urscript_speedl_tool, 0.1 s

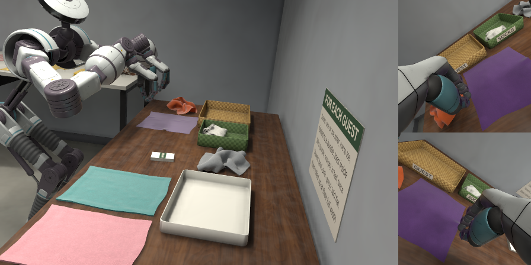R -207 454 1731, 2 100 0, 99 -2 -15, 0, tips 20 52 152, 31 65 155, 5 63 154. L -174 454 1956, 2 100 -1, -99 2 15, 0, tips 20 -51 152, 30 -65 155, 5 -63 154. Base. Camera 1402, 3 33 94, 100 -9 0

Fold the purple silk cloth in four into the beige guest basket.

speedl(in_tool([0.004, 0.050, 0.055, 0.05, -0.02, 0.00]), a=5) # right
rq_move(240) # right
set_thumb([0.000, -0.115, 0.010]) # right
set_index([0.001, 0.109, 0.013]) # right
set_middle([-0.009, 0.110, 0.015]) # right
speedl(in_tool([-0.002, -0.053, 0.049, 0.00, 0.00, 0.00]), a=5) # left
rq_move(238) # left
set_thumb([-0.005, 0.117, 0.014]) # left
set_index([0.005, -0.125, 0.019]) # left
set_middle([0.000, -0.105, 0.010]) # left
set_base([0.000, 0.000, 0.00])
